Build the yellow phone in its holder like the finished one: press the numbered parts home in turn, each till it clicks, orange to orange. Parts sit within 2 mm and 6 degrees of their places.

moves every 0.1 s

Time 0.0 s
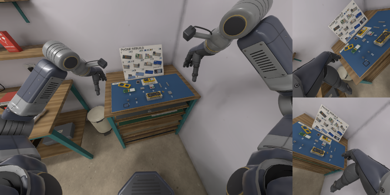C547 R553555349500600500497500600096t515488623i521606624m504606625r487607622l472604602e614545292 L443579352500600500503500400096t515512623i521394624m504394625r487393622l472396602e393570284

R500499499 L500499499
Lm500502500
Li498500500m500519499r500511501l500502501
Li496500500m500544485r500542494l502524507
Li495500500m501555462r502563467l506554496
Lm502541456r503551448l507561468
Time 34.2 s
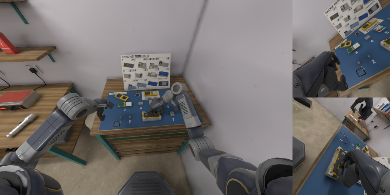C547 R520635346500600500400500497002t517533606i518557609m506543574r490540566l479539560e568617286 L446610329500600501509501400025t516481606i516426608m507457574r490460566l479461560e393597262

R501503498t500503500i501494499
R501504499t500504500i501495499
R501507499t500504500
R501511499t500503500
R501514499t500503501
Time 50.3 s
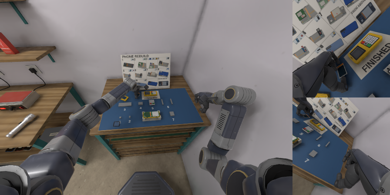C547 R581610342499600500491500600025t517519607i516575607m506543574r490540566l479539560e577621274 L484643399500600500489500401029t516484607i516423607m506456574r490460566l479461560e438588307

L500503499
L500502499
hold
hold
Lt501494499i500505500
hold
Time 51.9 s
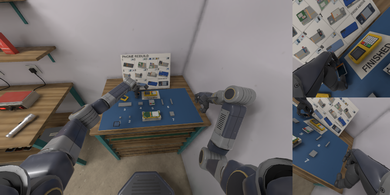C547 R581610342499600500491500600025t517519607i516575607m506543574r490540566l479539560e577621274 L485642399500600500488500401023t516479606i517427607m506456569r491460561l479461555e437587307

L509478473500517500500m500500497e478500494
L514485460500527500500e473506488
L517492452499533500500t500496499m500499498r499499499l500499499e475511485
L518494449499535499500e480511486
L519493449499536499500e485508488
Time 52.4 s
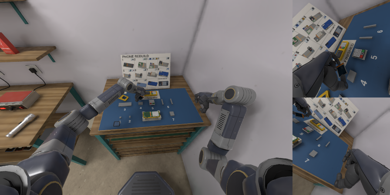C547 R581610342499600500491500600025t517519607i516575607m506543574r490540566l479539560e577621274 L493633378500600501441500420023t517479606i517427607m506455565r490459558l479460553e424591301

L519493449500536500500r500498499l500499499e490506491
L519494449500535500500e494504494
L519494449499535500500
L517495454499532500500
L514497461499528500500
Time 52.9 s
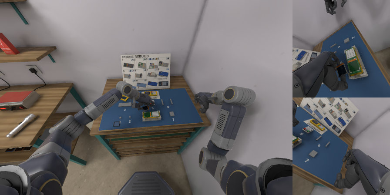C547 R581610342499600500491500600025t517519607i516575607m506543574r490540566l479539560e577621274 L503631352500600501404500472023t517479606i517427607m506455565r490458557l478459552e420594297

L510501472499520500500
L506505485499510500500
L502506494
hold
hold
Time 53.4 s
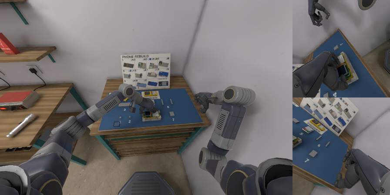C547 R581610342499600500491500600025t517519607i516575607m506543574r490540566l479539560e576621274 L506632344500600500400500490023t517479606i517427607m506455565r490458557l478459552e421595297

hold
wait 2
L499502500500501500500
L499505500500502500500
L500505499
L500504499
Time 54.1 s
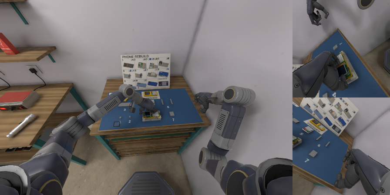C547 R581610342499600500491500600025t517519607i516575607m506543574r490540566l479539560e576621274 L506634344500600500400500492023t517479606i517427607m506455565r490458557l478459552e422596296

L500504499
L499504499
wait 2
Lt500497499
Lt500499500i500501500
L499500499t500501500i500499500
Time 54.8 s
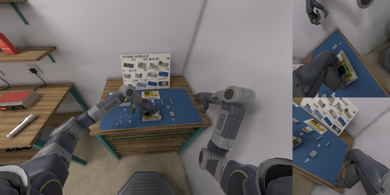C547 R581610342499600500491500600025t517519607i516575607m506543574r490540566l479539560e576621274 L506635344500600500400500492023t517479606i517427607m506455565r490458557l478459552e422597296

Lt500502500i500498500
Lt498504500i499496500
Lt499504500
Lm500501505r500500502l501502503
Li500499500m500501507r500503504
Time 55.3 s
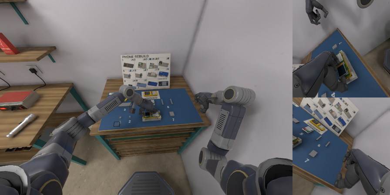C547 R581610342499600500491500600025t517519607i516575607m506543574r490540566l479539560e576621274 L506635344500600500400500492029t516484607i516423607m506456567r490458558l479460553e422597296

Lt500501500m500501507r500502506l501502503
L500497499m500500505r500500504l500501504
L500495499r500500504l500500504e498496503
L500493499r500500502e498495503
L499493499r500500502e499496502
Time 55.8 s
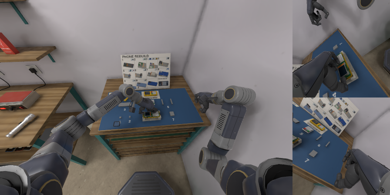C547 R581610342499600500491500600025t517519607i516575607m506543574r490540566l479539560e577621274 L506633344500600500400500492030t516484607i516423607m506456574r490460565l479461559e421595297

L500495498l500500501
Lr500500501
L500499499
hold
Lt500497500i500504501
L499500499t501488500i501511501
L499501499i501512501
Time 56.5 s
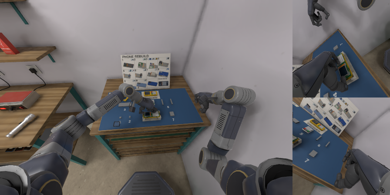C547 R581610342499600500491500600025t517519607i516575607m506543574r490540566l479539560e577621274 L506632344500600500400500492024t516480607i517427608m506456574r490460566l478461559e421595297

L500501500t501490499i501512500
L500501500i501505500
L500501499t501497500i501504500
L500502499i500501499
Lt500503499i501504498m500500499r500500499l501500499
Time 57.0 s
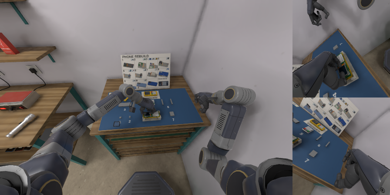C547 R581610342499600500491500600025t517519607i516575607m506543574r490540566l479539560e577621274 L506633345500600500400500492008t518470607i518438608m506456574r490460566l478461559e422595297

L499501499t500500499i500501500m500500501r500500501l501500500
L499503499i500501500r500500501
L499505499t500496499i500502499m500500499r500500499l500500499
L500508499t500499500i499500500m499500500r499500500l500500501
L499511499t500499500i500501500m500500499r500500499l500500499
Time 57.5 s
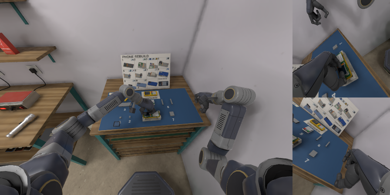C547 R581610342499600500491500600025t517519607i516575607m506543574r490540566l479539560e576621274 L506635345500600500400500492005t518468605i518441606m506456573r490460565l479461559e422596297

L499515499t500497500i500503500m500500497r500500497l500499498
L498518499t501496499i501504499l501500497
L498521499i500504500m500500497r500500497l501500497
L497522499m500500497r500500497l501499498
Lt500500503i500502503m500500497l500500498
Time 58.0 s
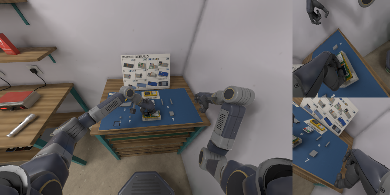C546 R581610343499600500491500600025t517519607i516575607m506543574r490540566l479539560e576621275 L507636346502600501400502491000t518463601i519443602m506456570r490460562l479460556e422597297

Lm500500497r500500497l500500498
hold
Lm500500497r500499497l500499498
R498500501500499500500t500498500i500502500 L495518498r500500498l500500498
R490502505500494500500 L495509498t500506506i499496506m500500501r500500501l501500500
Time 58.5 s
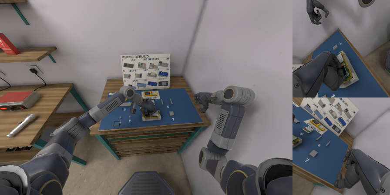C546 R581610343499600500490500600025t517519607i516575607m506543574r490540566l479539560e576621275 L507636346502600501400502491000t518462601i520444601m506456565r490459558l479460553e422597297

R481505510500488500500 L493497497499500502500t499512506i497488506m500501505r500502503l500500503
R469508516500480499500 L486482496500494501500t499517505i497483505m500500509r500500505l500501504e486493498
R460510520500474499500 L478469494501486500500t499515503i498484503m500500506r500500504l500501506
R456511521500471500500 L466470490500475500500t499509501m500499504
R455511521501470501500 L455478487500466500500t500504500i500497500r500500502
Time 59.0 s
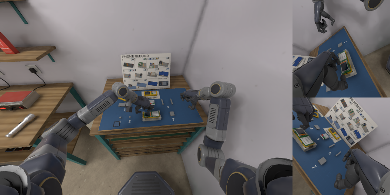C547 R564615351500600499453501588027t517517607i516577607m506543574r490540566l479539560e575619278 L498626342500600500405500470024t517480607i517426608m506456573r491460563l479461559e413595291

R456512521501470501500 L450483486500463500500m500500501r500500502
R456513522501470501500 L450484487500462500500t500500499
R456514523501470500500 L450485487499462500500r500500502e479506466
R456514523501470500500 L450485487499462500500
R457513523501470501500 L449485487499461501500
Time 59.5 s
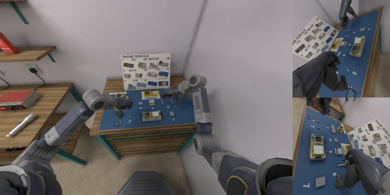C547 R539623363500600499412501548027t517517607i516577607m506543574r490540566l479539560e572612291 L470617335501600501448501415025t517481606i517425608m506456574r491460566l479461559e400601271

R457512523500470501500 L450485488499462501500
R458512522501471500500 L456487489499467501500
R460513521501473500500 L463489490499472501500e494497491
R469515516501479501500 L473492493500479501500e495496496
R479517510501485501500 L482495495500486501500
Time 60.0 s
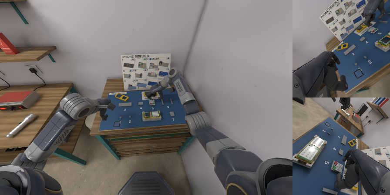C547 R518630375500600499400500499027t517517607i516577607m506543574r490540566l479539560e562595307 L448611330500600501503501400025t517481606i517425608m506456574r491460566l479461559e397602262

R489517505501492501500 L492497497499493501500
R496513502501497500500 L498498499
R500507500500499500500
R501502499
hold
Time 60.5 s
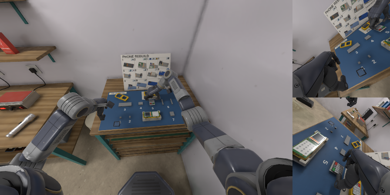C547 R514636377500600499400500491027t517517607i516577607m506543574r490540566l479539560e558591310 L446610329500600500509500400025t517481606i517425608m506456574r491460566l479461559e396601263

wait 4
L501500499
hold
hold
R500505498
R499510497
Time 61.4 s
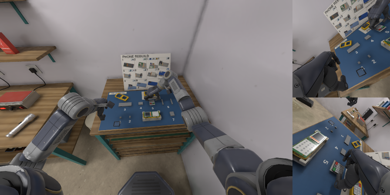C547 R515637377500600499400500491027t517517607i516577607m506543574r490540566l479539560e558592309 L446610329500600500509500400025t517481606i517425608m506456574r491460566l479461559e396601263

R499511498
R500508498
R501507499
R501506499
hold
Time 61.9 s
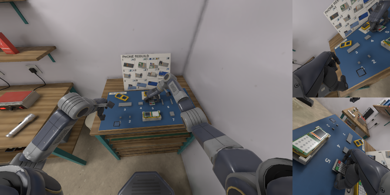C547 R514642376500600499400500491027t517517607i516577607m506543574r490540566l479539560e558593309 L446610329500600500509500400025t517481606i517425608m506456574r491460566l479461559e396601263

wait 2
Rt500505500i500495500
hold
Ri500495500
Rt500502500i500495500
Rt500499500i500499500
Rt500502499i501497499m500500498r500500498l500500498
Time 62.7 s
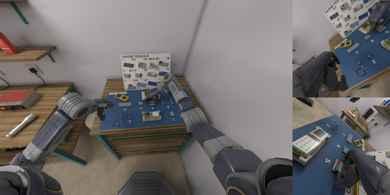C547 R514642376500600499400500491022t517521607i517572608m506543574r490540566l479539560e558593309 L446610329500600500509500400025t517481606i517425608m506456574r491460566l479461559e396601263

Rm500500497r500500497l501500497
Rt500505499i500495499m500500497
R501497498i500495499m500500497r500500497l501501497 L501499499
R501492498m500500497r500500497
R501486497501502500500m500500497l500500498
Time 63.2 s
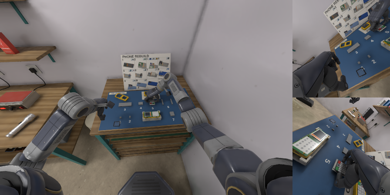C547 R514641376500600499400500491022t517521607i517571608m506543569r490540561l479540555e558593309 L446610329500600500509500400025t517481606i517425608m506456574r491460566l479461559e396601263

R501478495501507500500m500500497r500501497l500500498
R502480489500514500500e513518487
R503488484500522500500m500500497r500501498l500501498
R504495479500528500500
R504496476499531500500
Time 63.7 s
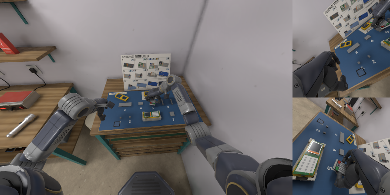C547 R516633369500600500404500529022t517521607i517571608m506543565r490541558l478541553e564606298 L446610329500600500509500400025t517481606i517425608m506456574r491460566l479461559e396601262

R504495476500534501500i501495498m500501499r500501499l500501499
R503494475500535500500
R503494475500535500500
R503495475500534500500
R504495475499534500500
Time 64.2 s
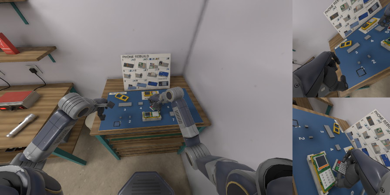C547 R518631355500600500442500581022t517521607i517571608m506544564r490542557l478541552e563621279 L446610330500600500509500400025t517481606i517425608m506456574r491460566l479461559e396601263

R504495476499535500500
R504496477500533500500
R503498480500528500500
R503501485499521499500
R502505492499512499500
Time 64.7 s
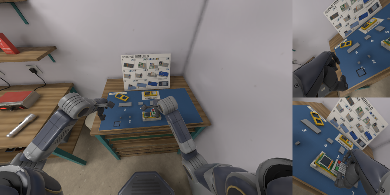C547 R520630346500600500489500599022t517521607i517571608m506544564r490542557l478541552e559626270 L446610330500600500509500400025t517481606i517425608m506456574r491460566l479461559e397601263

R501507497
R501505499500501500500
hold
hold
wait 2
R501502499500501500500
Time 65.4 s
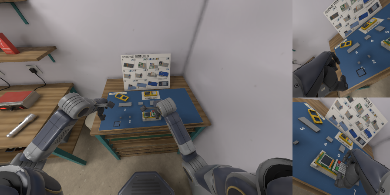C547 R520632345500600500491500600022t517521607i517571608m506544564r490542557l478541552e559627268 L446610330500600500509500400025t517481606i517425608m506456574r491460566l479461559e397601263

R501505499500502500500
R501506499
R500505499
R500504499
R501504499
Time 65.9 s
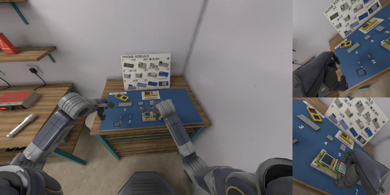C547 R520635345500600500493500600022t517521607i517571608m506544564r490542557l478541552e559627266 L446610330500600500509500400025t517481606i517425608m506456574r491460566l479461559e397601263

hold
hold
hold
Rt500502499i500498499
Rt501500500i500499500
Rt500498500i500501500
